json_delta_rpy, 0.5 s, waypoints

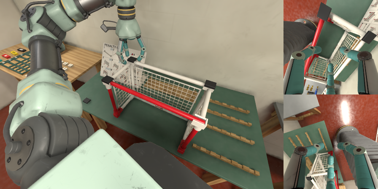R 404 -329 484, 0 0 -100, -85 52 0, 41, tips 0 -29 147, 25 15 147, -25 14 146. L 404 398 447, -1 -1 -100, 41 91 -1, 58, tips 0 37 147, 32 -18 147, -32 -19 147. Base. Head 41 47. Camera 85 53 712, 51 45 -73, 66 -75 0

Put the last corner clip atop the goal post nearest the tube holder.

{"right": {"position": {"x": -0.1, "y": 0.2, "z": 0.1}, "thumb": {"thumb_x": 0.0, "thumb_y": -0.5, "thumb_z": 0.2}, "index": {"index_x": -0.4, "index_y": -0.5, "index_z": -0.2}, "middle": {"middle_x": -0.1, "middle_y": 0.0, "middle_z": -0.1}}, "left": {"position": {"x": -50.2, "y": 121.8, "z": -55.8}, "rotation": {"roll": 0.3, "pitch": 0.6, "yaw": 10.3}, "thumb": {"thumb_x": 0.0, "thumb_y": 0.1, "thumb_z": 0.0}, "index": {"index_x": 0.1, "index_y": 0.0, "index_z": 0.0}, "middle": {"middle_x": 0.3, "middle_y": 0.3, "middle_z": 0.1}}}
